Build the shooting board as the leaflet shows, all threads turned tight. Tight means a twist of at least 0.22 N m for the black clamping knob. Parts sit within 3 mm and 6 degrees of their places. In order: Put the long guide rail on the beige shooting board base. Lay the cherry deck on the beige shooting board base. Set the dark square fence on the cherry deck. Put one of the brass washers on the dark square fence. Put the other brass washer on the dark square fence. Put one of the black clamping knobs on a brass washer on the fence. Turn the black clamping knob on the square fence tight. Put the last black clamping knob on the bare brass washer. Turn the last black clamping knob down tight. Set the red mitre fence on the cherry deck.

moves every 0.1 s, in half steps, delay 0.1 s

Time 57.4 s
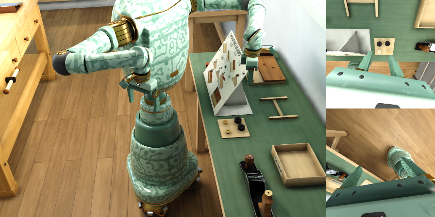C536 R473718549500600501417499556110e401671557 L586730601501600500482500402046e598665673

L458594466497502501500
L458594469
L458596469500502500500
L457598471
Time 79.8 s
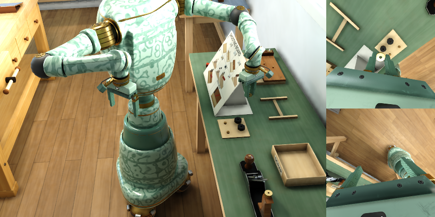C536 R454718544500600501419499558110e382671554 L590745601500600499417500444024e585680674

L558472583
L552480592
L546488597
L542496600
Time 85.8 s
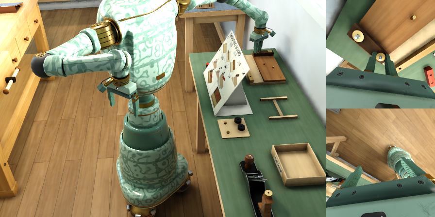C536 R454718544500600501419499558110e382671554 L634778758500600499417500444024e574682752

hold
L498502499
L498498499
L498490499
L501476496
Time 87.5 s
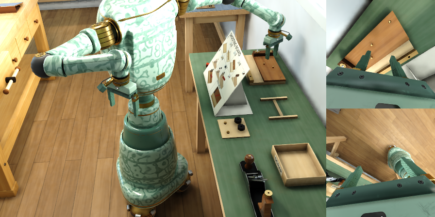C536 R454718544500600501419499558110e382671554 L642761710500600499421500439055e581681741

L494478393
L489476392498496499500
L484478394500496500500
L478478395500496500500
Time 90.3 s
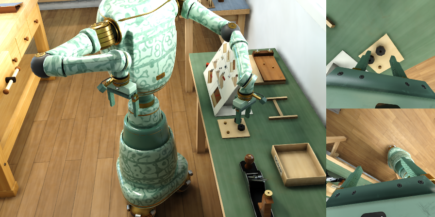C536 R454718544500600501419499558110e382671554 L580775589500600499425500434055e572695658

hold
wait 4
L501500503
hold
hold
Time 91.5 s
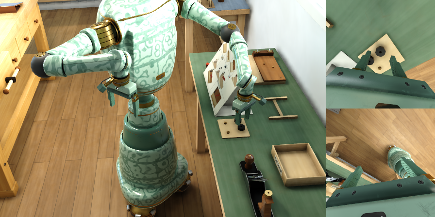C536 R454718544500600501419499558110e382671554 L581777590500600499425500434055e571697658

L498540503
L498540503
L499534502
L500522500
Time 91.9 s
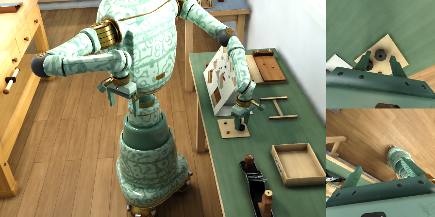C536 R454718544500600501419499558110e382671554 L581785590500600499425500434055e568702656

L500514500
L500506500
hold
hold
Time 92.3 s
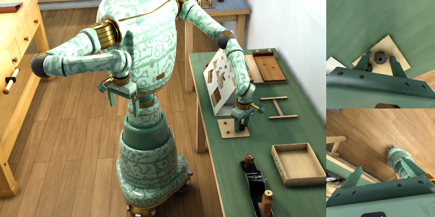C536 R454718544500600501419499558110e382671554 L580787590500600499425500434055e567703655

L499498502500500500460
L502498501500500500460
L502500501500500500460
L499500502500500500490
L497500501500500500490
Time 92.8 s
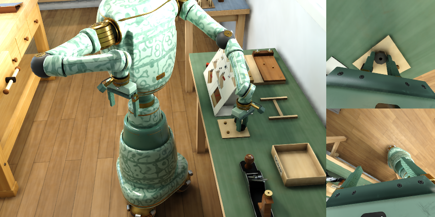C536 R454718544500600501419499558110e382671554 L581787590500600499425500434033e567703655

L500500500500500500490
hold
hold
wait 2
L499494502
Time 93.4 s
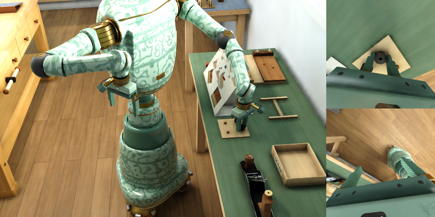C536 R454718544500600501419499558110e382671554 L580787590500600499425500434033e567703655

L499486502
L503468502
L508448505500496500500e529464514
L516426513500492500500e540450524
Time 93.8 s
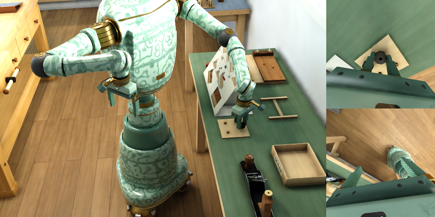C536 R454718544500600501419499558110e382671554 L581782590501600499425500434033e569701657

L521412519502488501500e541444532
L527402525501486503500e542442535
L530402527501484503500e537440539
L534406532502482501500
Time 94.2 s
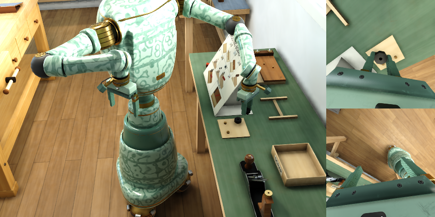C536 R454718544500600501419499558110e382671554 L587760595500600499433499426033e580686666

L540414538502478501500
L549434546500472500500
L558454557500468500500
L567472570502462501500
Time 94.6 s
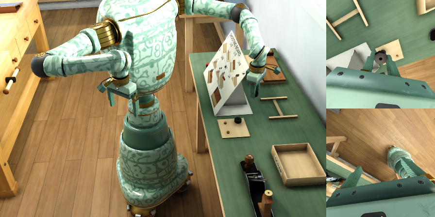C536 R454718544500600501419499558110e382671554 L598745605501600499449499414033e586677676

L571486578502460501500
L569496581500458500500
L567498584500458500500
L563498587500458500500
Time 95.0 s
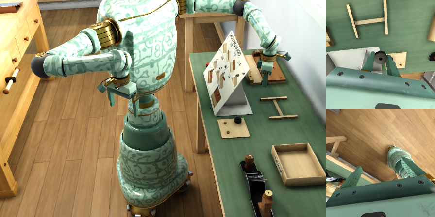C536 R454718544500600501419499558110e382671554 L611744620500600499475499403033e589675687

L559500589500458500500
L555502591501458498500
L554504593501458498500
L548508594500458500500e498494561
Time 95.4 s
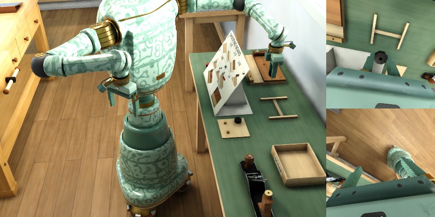C536 R454718544500600501419499558110e382671554 L624744640500600499507499400033e591675702

L543514595502458501500
L539518597502460501500
L536520598500460500500
L531520599500460500500
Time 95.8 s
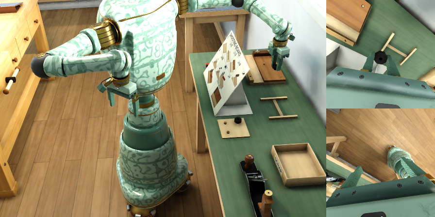C536 R454718544500600501419499558110e382671554 L635748664500600499542499409033e590675718

L525520600501460498500
L521520602501458498500
L518520603500458500500
L514520603500458500500
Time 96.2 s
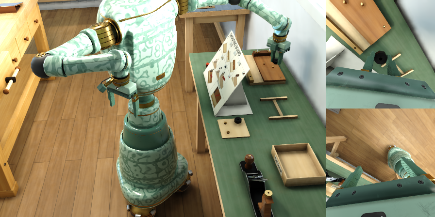C536 R454718544500600501419499558110e382671554 L640752683500600499565499424033e587677728

L508520604500460500500
L503520605500460500500
L501520604500460500500
L496520605500458500500
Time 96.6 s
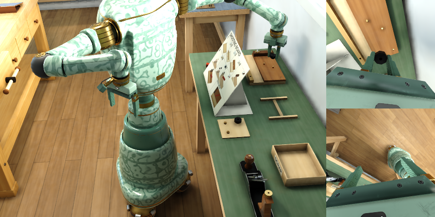C536 R454718544500600501419499558110e382671554 L642757706500600499586499448033e582678739

L492520603500458500500
L490520603502460501500
L485518603503460499500
L482520603501462498500
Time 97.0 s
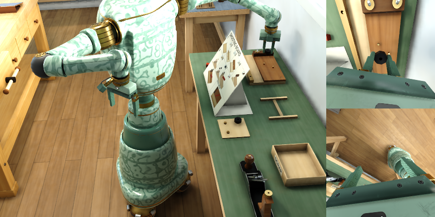C536 R454718544500600501419499558110e382671554 L640762729500600499597500477033e577678748

L478520603500468500500
L478518596500476500500
L479516587500486500500
L483512563500494500500
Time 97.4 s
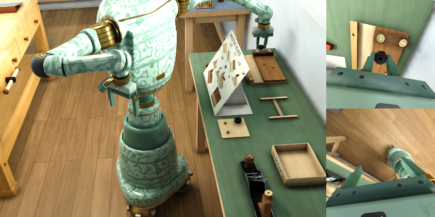C536 R454718545500600501419499558110e382671554 L636767751500600499600500500033e572678755

L489508538
L494504520
L497500508
hold
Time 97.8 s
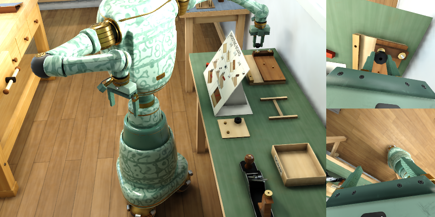C536 R454718544500600501419499558110e382671554 L634768759500600499600500501033e570678756

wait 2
L501500498
L503502499
L503504499
L503506499
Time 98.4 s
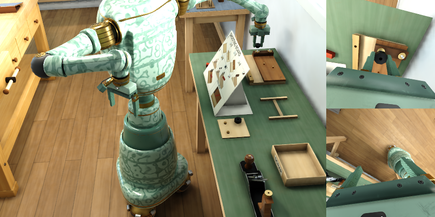C536 R454718544500600501419499558110e382671554 L634769759500600499600500501033e571678756

L500508500
L499510502
L500510500
L500510500
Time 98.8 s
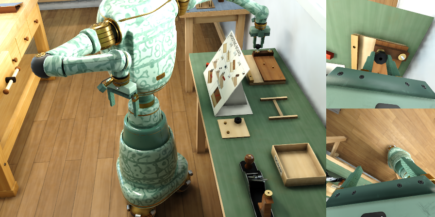C536 R454718544500600501419499558110e382671554 L634770759500600500600500501033e572679755

L500510500
L500510500
L500510500
L500508500
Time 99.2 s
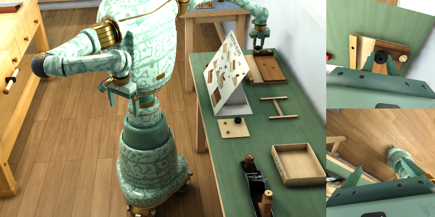C536 R454718544500600501419499558110e382671554 L634773759500600499600500501033e573680753

L497506501
hold
hold
L500506500
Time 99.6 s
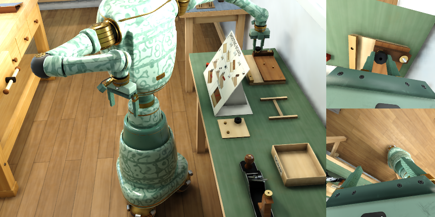C536 R454718544500600501419499558110e382671554 L634774759500600500600500501033e573680753

L500506500500506500500
L500506500500544500500
L500506500500582500500
L499506502500598500500
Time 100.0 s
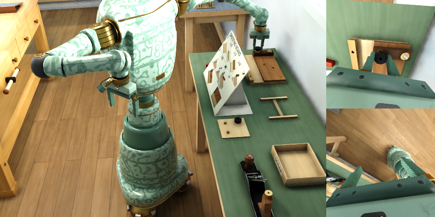C536 R454718544500600501419499558110e382671554 L634774759500600500595499470033e573680753

L499506502500604500500
L500506500500604500500
L500506500500604500500
L500506500500604500500
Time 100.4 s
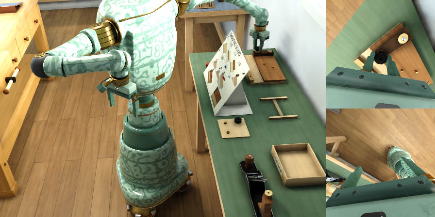C536 R454718544500600501419499558110e382671554 L634774759500600499555499417033e573680753

L500506500500604500500
L500506500500604500500
L500506500500604500500
L500506500500604500500
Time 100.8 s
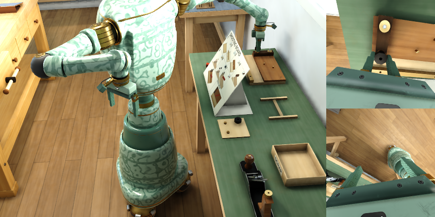C536 R454718544500600501419499558110e382671554 L634774759500600499471499404033e573681753

L500506500500604500500
L500504500500604500500
L500504500500604500500
L500504500500604500500
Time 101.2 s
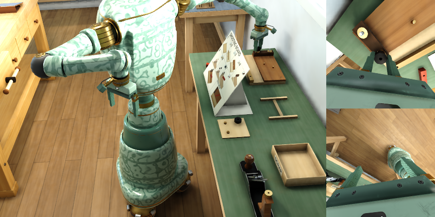C536 R454718544500600501419499558110e382671554 L634774759500600499412500452033e573681753

L498504499500604500500
L498504499500604500500
L498504499500604500500
L498504499500604500500
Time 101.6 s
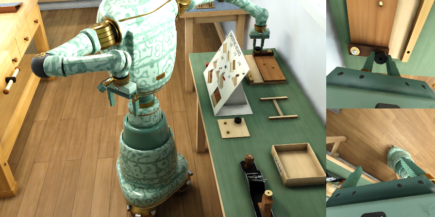C536 R454718544500600501419499558110e382671554 L634774759500600499402500518033e573681753

L498504499500604500500
L498504499500604500500
L498504499500604500500
L498504499500604500500
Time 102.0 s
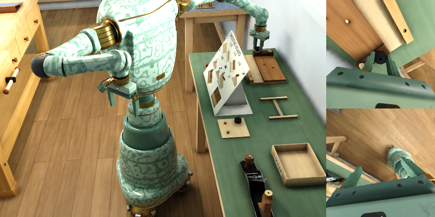C536 R454718544500600501419499558110e382671554 L634774759500600499451501587033e573681753

L498504499500596500500
L498504499500560500500
L498504499500522500500
hold
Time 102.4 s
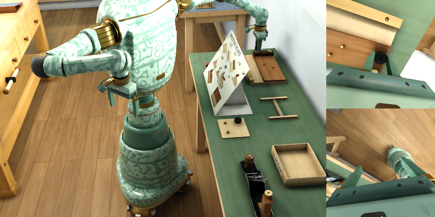C536 R454718544500600501419499558110e382671554 L634774759500600499495501600033e573681753

hold
L498504499500502500516
L498506499500494500500
L498506499500456500500
L499500502500418500500
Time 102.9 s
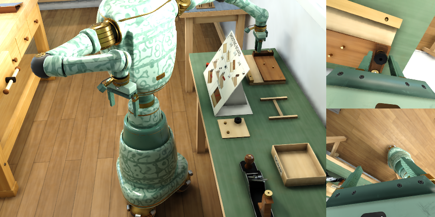C536 R454718544500600501419499558110e382671554 L634775758500600499494501600049e573681753

L499498502500402500500
L500498500500398500500
L500500500500396500500
L500500500500398500500
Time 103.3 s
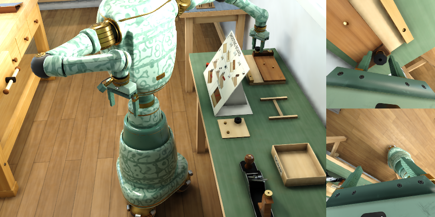C536 R454718544500600501419499558110e382671554 L634775759500600499424500565049e573681753

L500500500500398500500
L500498500500396500500
L500498500500396500500
L499500502500398500500
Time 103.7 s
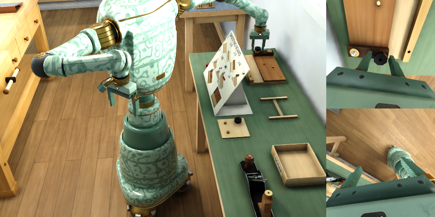C536 R454718544500600501419499558110e382671554 L634775759500600499400500503049e573681753

L499500502500398500500
L500498500500396500500
L498498499500396500500
L498500499500398500500
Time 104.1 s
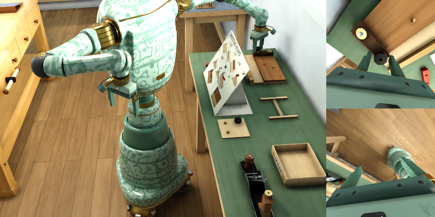C536 R454718544500600501419499558110e382671554 L634775759500600499435500424049e573681753

L500500500500398500500
L500500500500396500500
L499500502500396500500
L500500500500398500500
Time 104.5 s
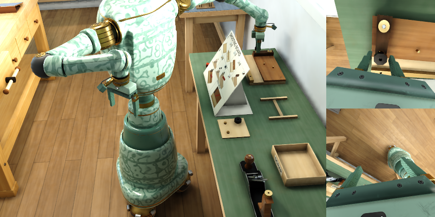C536 R454718544500600501419499558110e382671554 L634775759500600500508500400049e573681753

L500498500498398499500
L498498499498398499500
L498500499500398500500
L500500500499396502500
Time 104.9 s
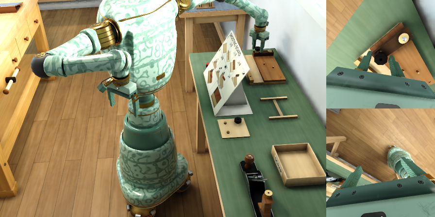C536 R454718544500600501419499558110e382671554 L634775759501600499569499427049e573681754

L500500500500396500500
L500500500500398500500
L499498502500398500500
L499498502500396500500
